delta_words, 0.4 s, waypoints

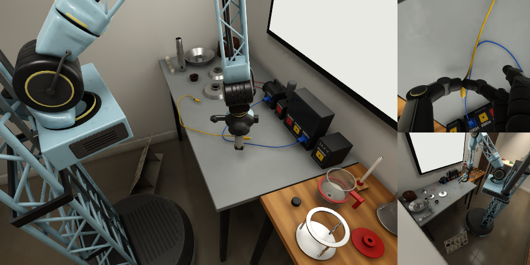R 126 681 614, 12 97 20, 17 -22 96, 0, tips 0 -14 158, 30 94 176, 0 8 160, -30 94 176. Base. Camera 1562, -4 72 69, 100 6 0

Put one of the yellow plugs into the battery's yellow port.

R right 68 down 1 near 76 tipaway 1 ccw 11 tipleft 1t500509495i500500500m500485491r500500500 B500500500
